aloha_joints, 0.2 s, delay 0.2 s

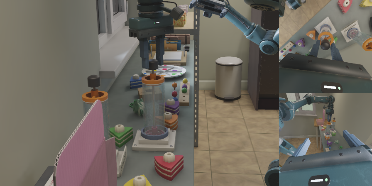R joints 43 32 -9 92 -58 87 -68, 468 -146 305, -7 99 -7, 95 9 30, 110. L joints 130 58 -127 84 -69 91 167, 480 397 234, -1 -1 -100, 54 84 -1, 36. Torso joints 328. Camera 115 1322 483, 38 -87 -32, -92 -39 -4
[2.275, 1.012, -2.210, 1.474, -1.211, 1.593, 2.916, 0.33, 0.743, 0.557, -0.161, 1.614, -1.019, 1.513, -1.181, 1.00, 0.328]

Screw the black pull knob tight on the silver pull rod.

[2.284, 1.004, -2.229, 1.473, -1.203, 1.587, 2.894, 0.22, 0.741, 0.557, -0.160, 1.613, -1.020, 1.513, -1.183, 1.00, 0.329]
